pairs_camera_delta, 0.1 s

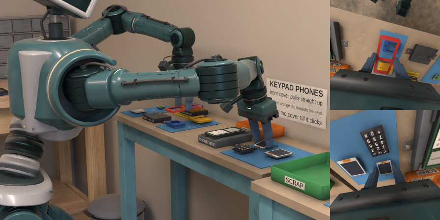R 267 83 1492, 24 91 34, -53 -18 83, 37. L 58 -16 1719, 2 98 22, -52 -18 83, 49. Base. Camera 440, -2 -98 -22

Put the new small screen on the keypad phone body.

R: position x=-3 y=-20 z=-1 rotation rx=-0.9 ry=-0.3 rz=+1.3 grip=-2 | L: position x=+0 y=+0 z=+0 grip=-7
